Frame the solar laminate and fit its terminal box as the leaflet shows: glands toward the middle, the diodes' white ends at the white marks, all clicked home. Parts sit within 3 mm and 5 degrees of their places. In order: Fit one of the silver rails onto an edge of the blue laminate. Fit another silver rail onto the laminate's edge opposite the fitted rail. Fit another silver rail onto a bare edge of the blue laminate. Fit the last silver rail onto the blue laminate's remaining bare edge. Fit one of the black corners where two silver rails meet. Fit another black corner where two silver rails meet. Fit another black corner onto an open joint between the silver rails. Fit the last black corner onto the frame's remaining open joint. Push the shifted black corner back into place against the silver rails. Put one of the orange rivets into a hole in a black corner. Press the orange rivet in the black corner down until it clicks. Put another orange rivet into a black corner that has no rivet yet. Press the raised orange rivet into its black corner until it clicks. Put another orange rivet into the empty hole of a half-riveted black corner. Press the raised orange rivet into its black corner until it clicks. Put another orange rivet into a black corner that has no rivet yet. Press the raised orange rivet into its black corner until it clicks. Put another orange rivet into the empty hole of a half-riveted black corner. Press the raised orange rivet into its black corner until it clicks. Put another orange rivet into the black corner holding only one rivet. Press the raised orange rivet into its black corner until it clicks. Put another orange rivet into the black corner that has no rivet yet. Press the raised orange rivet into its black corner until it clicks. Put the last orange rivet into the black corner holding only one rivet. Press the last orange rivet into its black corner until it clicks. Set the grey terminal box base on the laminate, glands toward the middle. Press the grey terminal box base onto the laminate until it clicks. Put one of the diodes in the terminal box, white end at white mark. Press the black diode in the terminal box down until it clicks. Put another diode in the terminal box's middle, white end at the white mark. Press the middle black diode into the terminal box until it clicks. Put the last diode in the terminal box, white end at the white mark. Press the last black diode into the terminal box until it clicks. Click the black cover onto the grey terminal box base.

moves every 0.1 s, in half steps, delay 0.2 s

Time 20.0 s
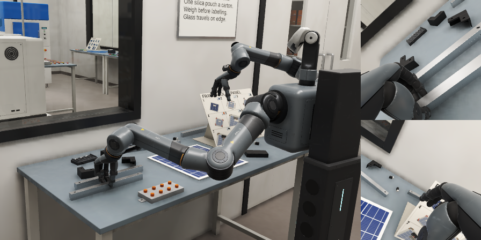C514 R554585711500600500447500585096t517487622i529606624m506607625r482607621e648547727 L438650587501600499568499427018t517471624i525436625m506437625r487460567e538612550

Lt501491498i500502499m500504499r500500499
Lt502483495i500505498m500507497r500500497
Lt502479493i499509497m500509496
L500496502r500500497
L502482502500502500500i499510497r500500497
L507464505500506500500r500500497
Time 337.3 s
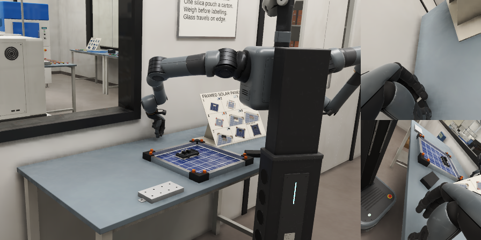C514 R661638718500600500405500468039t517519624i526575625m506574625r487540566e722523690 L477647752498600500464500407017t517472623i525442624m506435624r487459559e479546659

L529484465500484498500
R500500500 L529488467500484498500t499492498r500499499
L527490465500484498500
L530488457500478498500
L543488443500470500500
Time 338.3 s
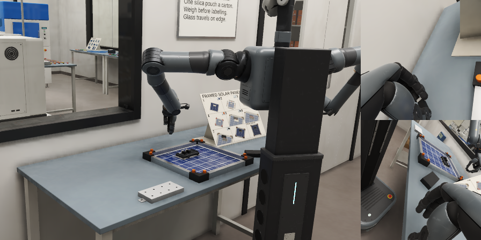C514 R662638718500600500405500468039t517519624i526575625m506574625r487540566e722523690 L495636727499600500510500400017t517471623i525441624m506435624r486458556e476538631

L567508409502452498500
L565510409500454500500
L560514418498462500500
L550520433498470498500
L534526454498482498500
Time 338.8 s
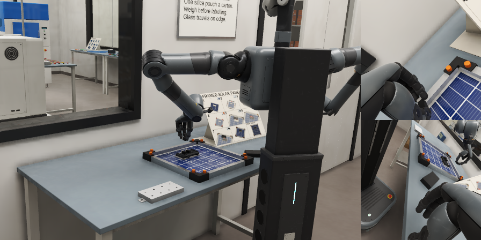C514 R662638718500600500405500468039t517519624i526575625m506574625r487540566e722523690 L513636702499600501553502415017t517471623i525441624m506435624r486458556e477541622

L520530474498490500500
L509520489
hold
L500502500
hold
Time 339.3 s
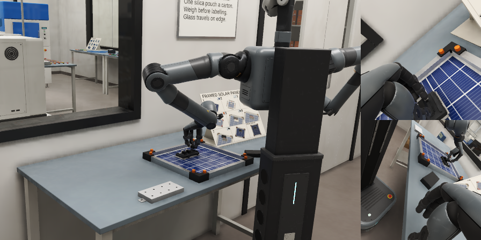C514 R662638718500600500405500468039t517519624i526575625m506574625r487540566e722523690 L521642691499600500566501425017t517471623i525441624m506435624r486458556e478552619

hold
L498502502
L498506502498498498500
L498508500
L500510500500500500500
L500510500
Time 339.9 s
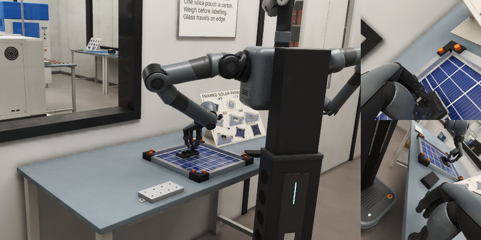C514 R662638718500600500405500468039t517519624i526575625m506574625r487540566e722523690 L521643692499600500566500425017t517471623i525441624m506435624r486458556e478552620

L500510500
L500508500
L500508500
hold
L500502500
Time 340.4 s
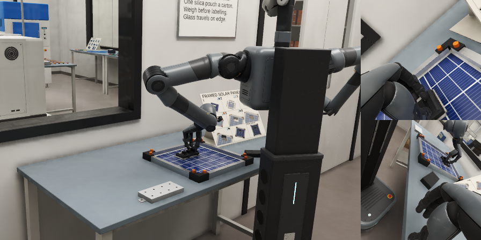C514 R662638718500600500405500468039t517519624i526575625m506574625r487540566e722523690 L521646692499600499566500425017t517471623i525441624m506435624r486458556e479555620

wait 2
Lt499496499i500501500m500505498
L500502500t500499500i500501500m500501500
Lt500501500i500499500m500499500
L500500498t500501500i500498500m500498500
L500498498t500502500i500497500m500498500
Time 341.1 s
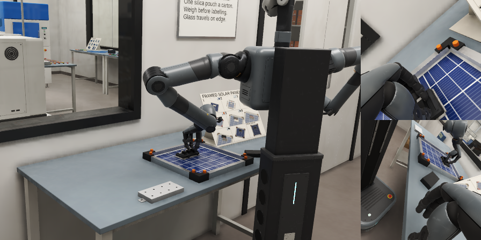C514 R662638718500600500405500468039t517519624i526575625m506574625r487540566e722523690 L521646692499600500566500425018t517472623i525442624m506434625r486458556e479555620

L500496500t500503500i500496500m500498500
L500486500t500505500i501488500m500495500r500501503
L498476502t500503500m500496500r500501505
L487478509504500496500m500498500r500501505
L478488516507500491500r500501506
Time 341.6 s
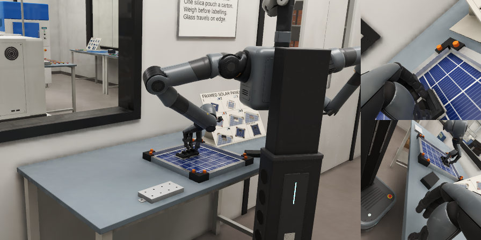C514 R662638718500600500405500468039t517519624i526575625m506574625r487540566e722523690 L521645692499600500566500425027t517476623i525436624m506430625r487458557e479554619

L474496519507500491500r500501505
L476502519507500493500
L485510512r500500502
L494518503502500498500
L500522498
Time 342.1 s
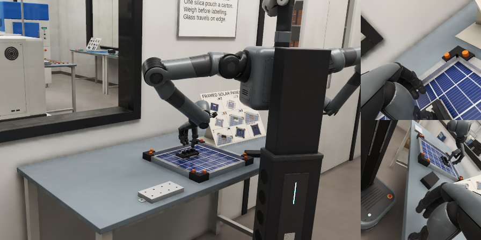C514 R662638718500600500405500468039t517519624i526575625m506574625r487540566e722523690 L516642696505600505566500425033t517478623i526428624m506428625r487460565e478546619

L500526496
L498526496t501502501
Lt502502502
L496524498t502503502
Lt503503502
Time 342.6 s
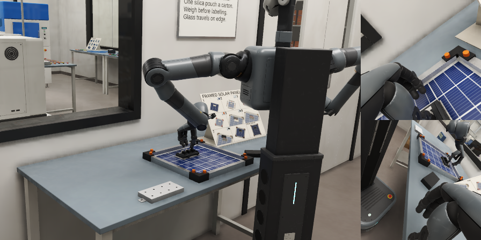C514 R662638717500600500405500468039t517519624i526575625m506574625r487540566e722523690 L516644696507600506566500424032t515476622i526428624m506428625r487460566e478547619

L498522496t503508502i500497501m500497500
L498504498t504515502i501491501m500491500
L498488500t504524500i501486500m500486500
L500478502t502530498i502484500m500484500
L504476502t499515499i501487500m500488500
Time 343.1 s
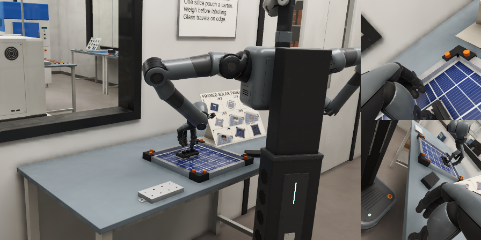C514 R662638718500600500405500468039t517519624i526575625m506574625r487540566e722523690 L515644696507600505566499425038t517479624i526425625m506424625r487460566e478546619

L516482502500502502500t498503500
R500500500 L531488511500504502500t498496501
L553494523500508500500t499496500
L574498533500514500500e511576529
R500500500 L595498541498520502500e518596544
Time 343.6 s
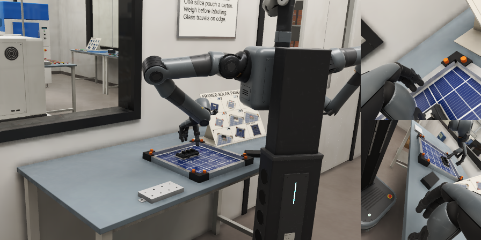C514 R662638718500600500405500468039t517519624i526575625m506574625r487540566e722523690 L519639697506600505565500424078t518502624i528407625m506408625r487460566e478546620

L609498545498524504500e528606558
L615500545498526504500e537602565
L616500539498528502500e543590570
L621500522498530502500e549578567
L621500506498532504500e554570561
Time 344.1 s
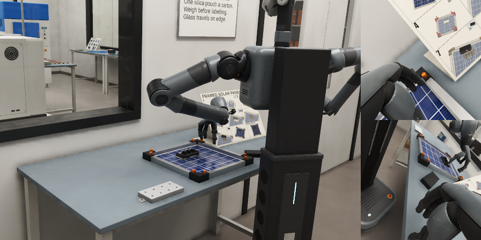C514 R662638718500600500405500468039t517519624i526575625m506574625r487540566e722523690 L544639708504600503550500413076t517500624i528407625m506408625r487460566e483571632

L619498488500530504500e558560553
L618500476500528502500e559554546
L617502468500528502500e565552544
L611506469498524502500e568546539
L596510472498520502500e565538532
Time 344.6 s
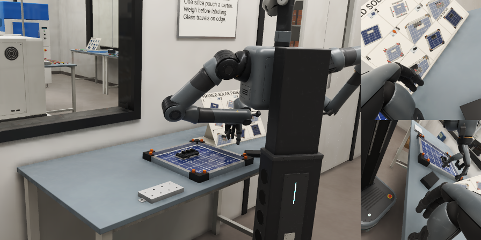C514 R662638718500600500405500468039t517519624i526575625m506574625r487540566e722523690 L577639708501600501524501403076t517500624i528407625m506408625r487460566e499590648

L578516478500514500500e555528523
L551522485500508500500
L525524491500504500500
L508518497
L500508500500502498500
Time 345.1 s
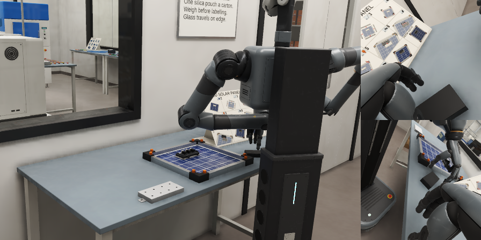C514 R662638718500600500405500468039t517519624i526575625m506574625r487540566e722523690 L600642702499600501508501400076t517500624i528407625m506408625r487460566e514599656

L500500500
hold
L500500500t499497500i500501500m500503500
L500506498t499494500i500503500m500505500
L502514498498498500500
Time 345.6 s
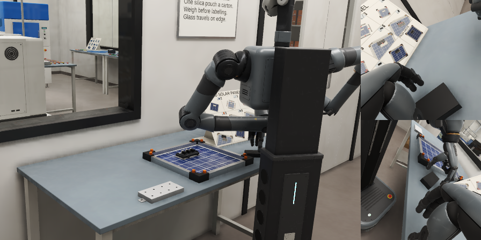C514 R662638718500600500405500468039t517519624i526575625m506574625r487540566e722523690 L601644702499600501506501400076t517500624i528407625m506408625r487460566e515600656

L502524498t500495500i500503500m500505500
L500528498t500495500i500503500m500505500
L500522498t500495500i500503500m500505500
L500514500t500495500i500503500m500505500
L500508500t500496500i500503500m500505500
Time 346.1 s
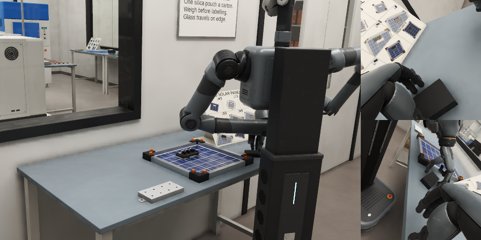C514 R662638718500600500405500468039t517519624i526575625m506574625r487540566e722523690 L602650701499600500507500400062t517492624i527411625m506416625r487460566e516600655

Lt500496500i500504500m500505500
Lt500501500m500501500
Li500504500
Li500504500
Li500504500
Li500505500
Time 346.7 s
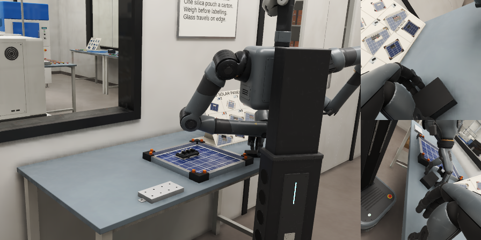C514 R662638718500600500405500468039t517519624i526575625m506574625r487540566e722523690 L602651701499600500507500400054t517489624i527418625m506420625r487460566e516600654

Li500505500
Lt500499500i500500499m500501499
Lt501486499i500505499m500507498r500500499
L500496500t502473496i499511498m500512497r500500497
L500482500500502500500t503466492i499516497m500516496
L500464502500506500500t503468493r500500497e491492511
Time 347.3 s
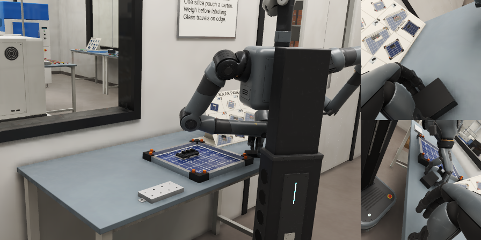C514 R662638718500600500405500468039t517519624i526575625m506574625r487540566e722523690 L602651701499600500507500400051t516489624i526421624m506421624r487460566e516600654

L496440504500516500500t503467493i499518497m500518496r500500497e478480522
L489424511500528500500r500500497e463468528
L478426522500536500500t503467492r500500497e449454529
L469438535500540500500e438442526
L457454549500544500500t503466492m500516495r500499497e426424521
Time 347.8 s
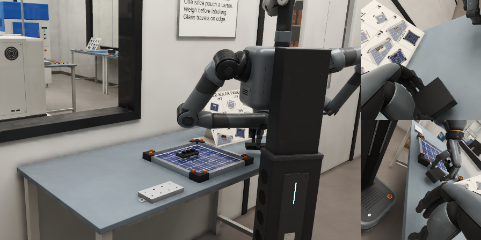C514 R662638718500600500405500468039t517519624i526575625m506574625r487540566e722523690 L601639702499600500495500400048t516487624i526423624m506422625r487460561e511596658

L446470562500550500500e419408516
L438484568500554498500e423396510
L436492567500556498500r500499499
L427496552500558498500
L421500530500558498500
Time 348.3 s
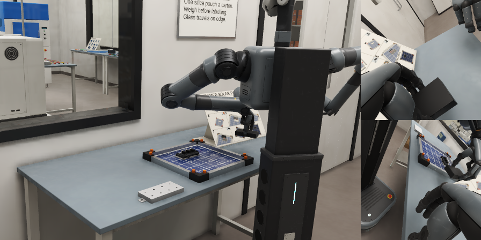C514 R662638718500600500405500468039t517519624i526575625m506574625r487540566e722523690 L589628716499600500453499412048t516487624i526423625m506422625r487459557e492575663

L418500502500558498500
L416500480500558500500
L420500468498554500500
L426502463498552500500
L432502461498552500500
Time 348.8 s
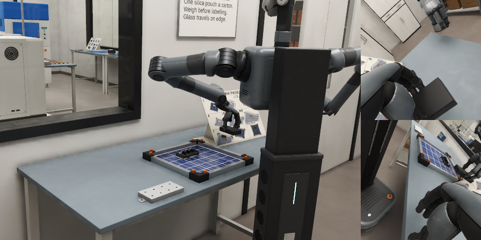C514 R662638718500600500405500468039t517519624i526575625m506574625r487540566e722523690 L568628721500600500414500449048t516487624i526423625m506422625r487458557e480545661

L431504453498554500500
L430502447498558500500
L424504441496562500500
L420506440496564500500
L417508438496564500500
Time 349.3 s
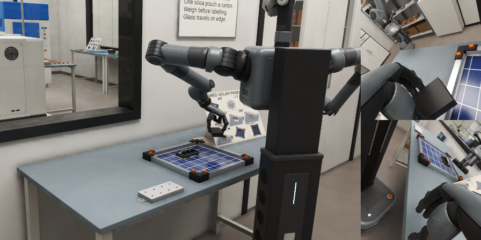C514 R662638718500600500405500468039t517519624i526575625m506574625r487540566e722523690 L549627710501600501400501496048t516487624i526423625m506422625r487458557e478530655

L413510438496562502500e498490484
L411516437496560502500
L417524438496554502500
L428538447496544502500
L448546459496536502500
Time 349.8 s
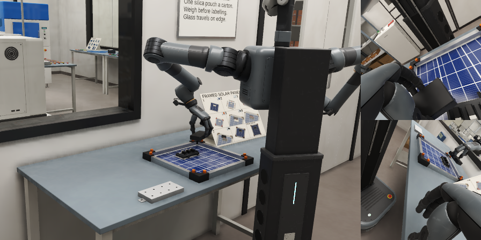C514 R662638718500600500405500468039t517519624i526575625m506574625r487540566e722523690 L527629695501600500414501550048t516487624i526423625m506422625r487458557e477528648

L469546475496524502500
L487536489496512502500
L496520496498506502500
hold
hold
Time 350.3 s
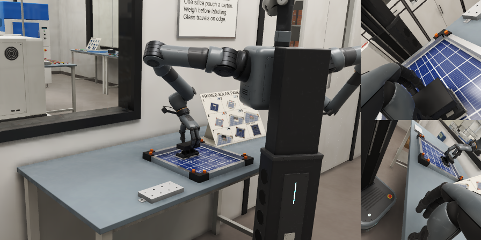C514 R662638718500600500405500468039t517519624i526575625m506574625r487540566e722523690 L515639686500600498430502572048t516487624i526423625m506422625r487458557e476532648

hold
L498500500t505466492m500517495r500499499
L496504502502498502500
L496506502504498502500
L498508500
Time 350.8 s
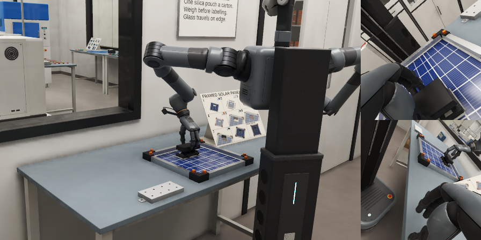C514 R662638718500600500405500468039t517519624i526575625m506574625r487540566e722523690 L515640686500600498431501573048t516487624i526423625m506422625r486458557e476533648

L500508500502498500500
L500510500
L500508500
L500508500
L500508500
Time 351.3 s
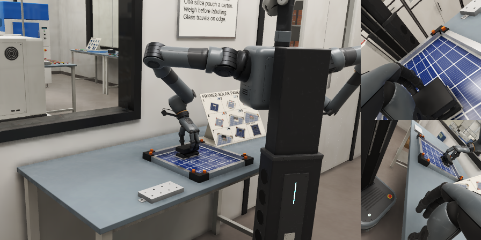C514 R662638718500600500405500468039t517519624i526575625m506574625r487540566e722523690 L515642686499600500430499572048t517487624i526423625m506423625r486457556e476533648

L500510500
L500508500
hold
hold
L500508498
